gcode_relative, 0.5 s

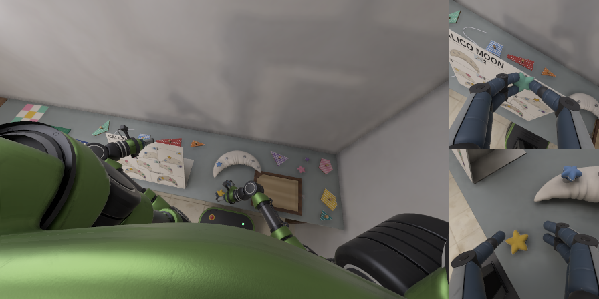R 285 67 54, 32 54 -78, 85 -52 -1, 62, tips 0 -40 145, 12 39 146, -12 38 146. L 368 436 332, 57 15 -81, 40 -91 11, 14, tips 0 16 145, 12 -15 146, -12 -15 146. Base. Head 11 64. Camera 92 13 985, 43 8 -90, 19 -98 0

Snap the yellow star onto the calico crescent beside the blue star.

T1 G91 G1 X-6.2 Y-0.3 Z-0.2 A-9.5 B8.2 C-14.8 S62.1
T2 G91 G1 X0.0 Y0.0 Z0.0 A0.0 B0.0 C0.0 S0.0
